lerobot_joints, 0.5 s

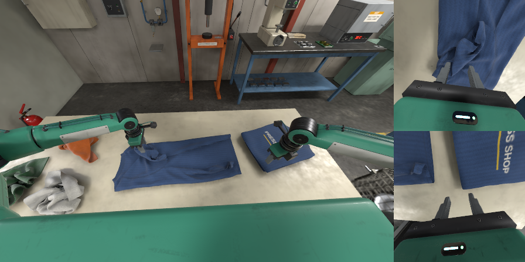R joints 57 81 -77 133 73 -80 36, 380 -364 953, 0 0 -100, 29 -96 0, 45. L joints 73 54 -94 111 74 -77 -27, 512 262 900, -1 0 -100, -100 -7 1, 45. Torso joints 715. Base. Head -3 52. Camera 130 -4 1499, 62 -3 -79, -5 -100 0
{"right_j1.pos": 57.4, "right_j2.pos": 80.8, "right_j3.pos": -76.7, "right_j4.pos": 132.9, "right_j5.pos": 72.9, "right_j6.pos": -79.6, "right_j7.pos": 36.4, "right_grip.pos": 41, "left_j1.pos": 73.0, "left_j2.pos": 53.9, "left_j3.pos": -94.4, "left_j4.pos": 111.0, "left_j5.pos": 74.0, "left_j6.pos": -77.0, "left_j7.pos": -26.5, "left_grip.pos": 41, "t1.pos": 714.8, "forward.pos": 0.0, "left.pos": 0.0, "turn_left.pos": 0.0, "pan.pos": -2.9, "tilt.pos": 51.6}

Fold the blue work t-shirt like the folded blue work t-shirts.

{"right_j1.pos": 57.4, "right_j2.pos": 80.8, "right_j3.pos": -76.7, "right_j4.pos": 132.9, "right_j5.pos": 73.0, "right_j6.pos": -79.6, "right_j7.pos": 36.4, "right_grip.pos": 41, "left_j1.pos": 73.6, "left_j2.pos": 50.2, "left_j3.pos": -95.7, "left_j4.pos": 108.6, "left_j5.pos": 74.0, "left_j6.pos": -76.0, "left_j7.pos": -29.3, "left_grip.pos": 41, "t1.pos": 714.7, "forward.pos": -0.2, "left.pos": 0.0, "turn_left.pos": 0.0, "pan.pos": -3.0, "tilt.pos": 51.5}
